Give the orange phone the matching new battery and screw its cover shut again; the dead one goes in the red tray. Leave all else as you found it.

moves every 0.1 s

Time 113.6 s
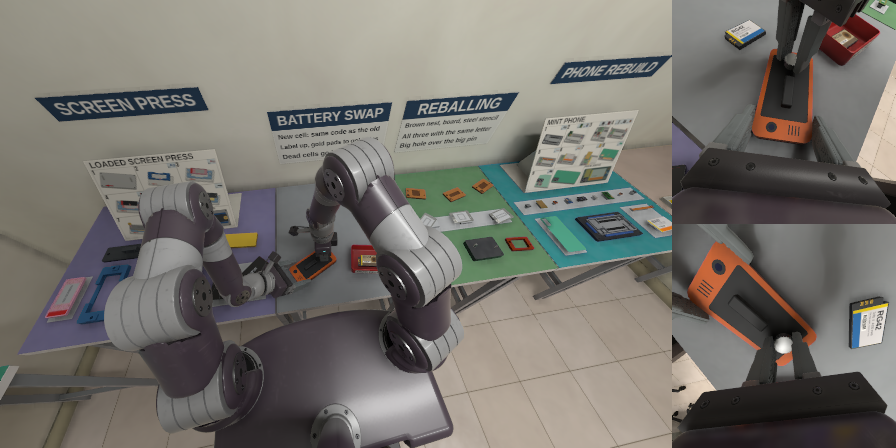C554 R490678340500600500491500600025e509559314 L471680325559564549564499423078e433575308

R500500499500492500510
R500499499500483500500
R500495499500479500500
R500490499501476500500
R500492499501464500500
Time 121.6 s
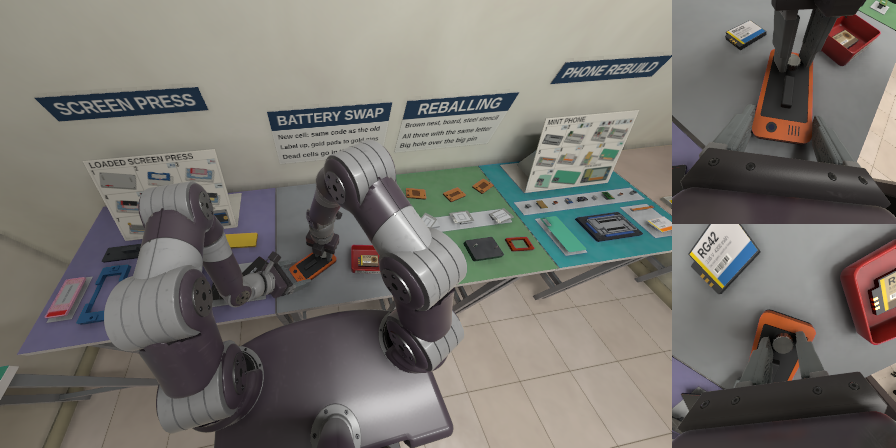C555 R490678340500600500595500468035e510559313 L471680325559564549564499424078e433575307

R501499499499537500500
R501499499499552501500
R501499499500555500500
R501499499500555500492
R501499499499555500500
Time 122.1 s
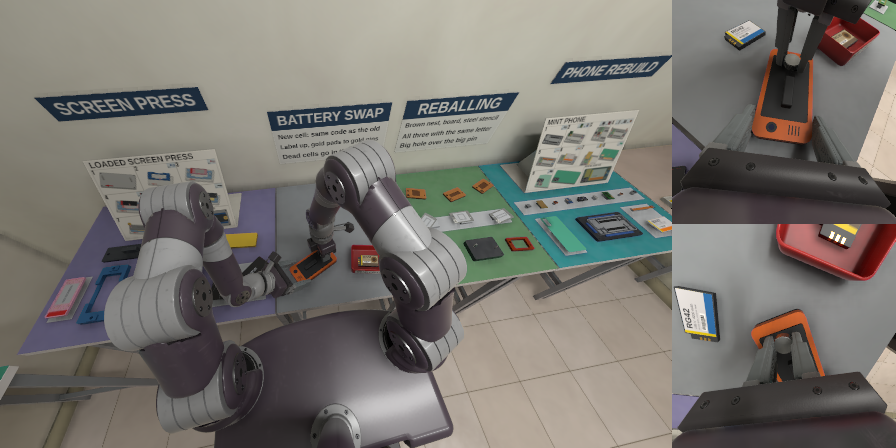C555 R490678340500600500539500408024e509559313 L471680325559564549564499423078e433575308

R501499499499554501500
R501499499500554501500
R501499499499555501500
R501499498499555500500
R501499498499556500500
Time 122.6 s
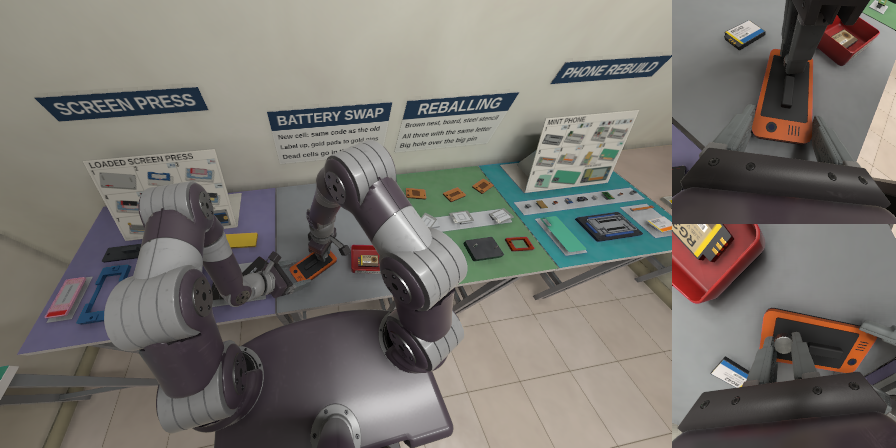C555 R490678340500600501445500417024e510559313 L471680325559564549564499423078e433575308

R501499498499555501500
R501499498499555501500
R501499498499554501500
R500499498499554501500
R500499498499554501500
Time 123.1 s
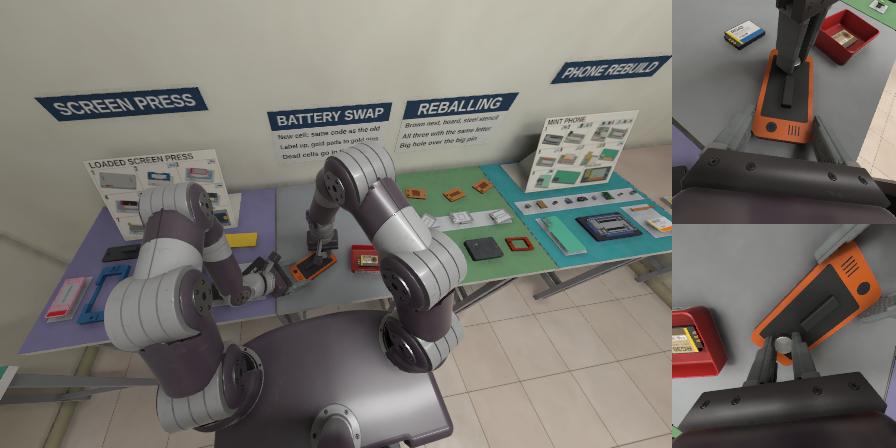C555 R490678340500600501400501490024e509559313 L471680325559564549564499423078e433575307

R500499498499555502500
R500499498500555502500
R500499499500554501500
R500499499500554501500
R500499499500555501500
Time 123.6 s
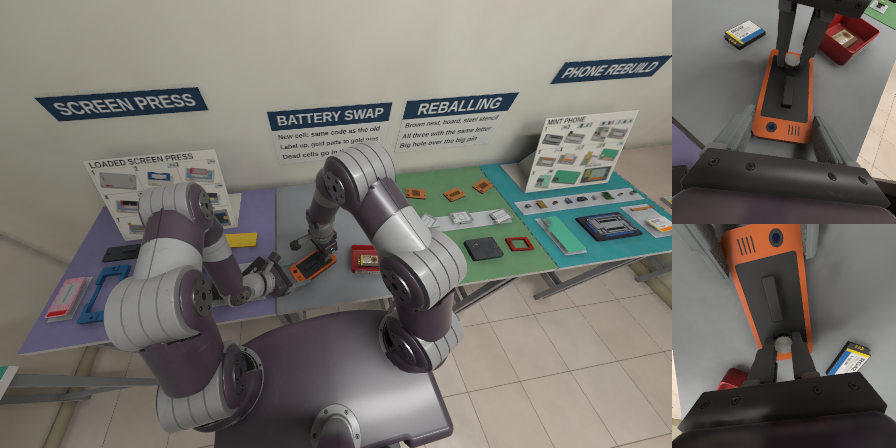C555 R490678340501600500445500583024e509560313 L471680325559564549564500423078e433575307

R500499499500551501500
R500499499500532501500
R500499499500512501500
hold
hold
